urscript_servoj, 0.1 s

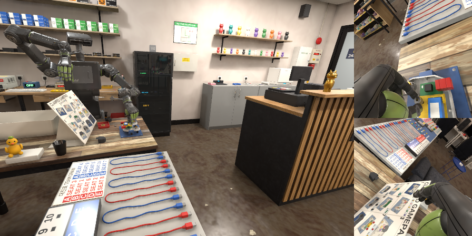R joints 142 24 -114 116 96 -69 87, 424 -44 1107, 0 0 -100, 100 0 0, 96, tips 15 -12 123, 21 106 124, 4 106 125, -13 107 122, -28 104 102. L joints 42 38 -38 87 25 -77 48, 594 311 815, 1 -1 -100, -94 -35 0, 1, tips 15 -36 124, 15 -60 126, 7 -44 66, -10 -42 59, -21 -41 54. Torso joints 380. Base. Camera 1747 137 1244, -86 40 -32, 41 91 4
servoj([2.4815, 0.4214, -1.9852, 2.0165, 1.6671, -1.1978, 1.5261]) # right
rq_move(0) # right
set_thumb([0.015, -0.012, 0.123]) # right
set_index([0.021, 0.106, 0.124]) # right
set_middle([0.004, 0.106, 0.125]) # right
set_ring([-0.013, 0.107, 0.122]) # right
set_little([-0.028, 0.104, 0.102]) # right
servoj([0.7384, 0.6711, -0.6626, 1.5195, 0.4445, -1.3401, 0.8410]) # left
rq_move(252) # left
set_thumb([0.015, -0.036, 0.124]) # left
set_index([0.015, -0.060, 0.126]) # left
set_middle([0.007, -0.044, 0.066]) # left
set_ring([-0.010, -0.042, 0.059]) # left
set_little([-0.021, -0.041, 0.054]) # left
set_torso([0.380])
set_base([0.000, 0.000, 0.0000])

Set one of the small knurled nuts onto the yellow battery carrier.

servoj([0.7299, 0.6671, -0.6653, 1.5081, 0.4371, -1.3250, 0.8428]) # left
rq_move(254) # left
set_thumb([0.016, -0.041, 0.123]) # left
set_index([0.016, -0.056, 0.125]) # left
set_little([-0.021, -0.041, 0.053]) # left
